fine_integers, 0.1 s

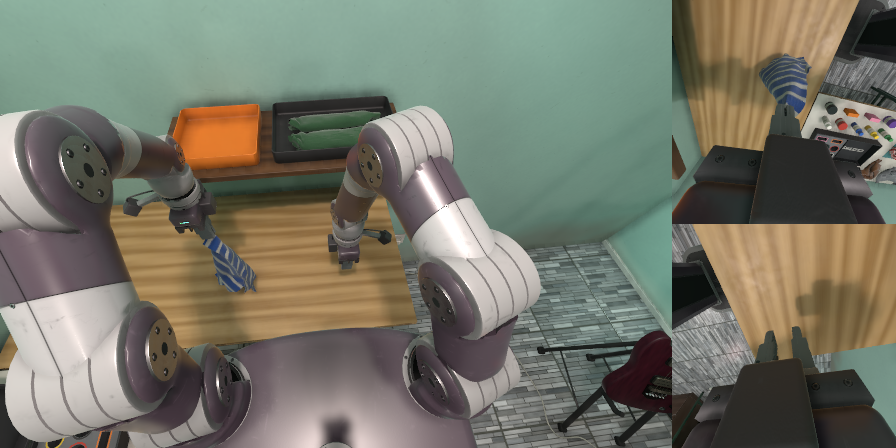R 367 -68 933, 0 0 -100, 100 -1 0, 24. L 390 246 1087, -1 1 -100, -100 -7 0, 1. Base. Head -6 56. Camera 13 -7 1644, 55 -6 -83, -10 -100 0
36740,-6843,93326,-22276,-22132,-51,2389,38955,24621,108720,-22969,21378,166,137,0,0,0,-989,9797

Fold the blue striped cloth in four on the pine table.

36745,-6816,93327,-22278,-22133,-53,2389,39046,23473,108931,-22553,21928,88,0,2,-5,-4,-969,9790
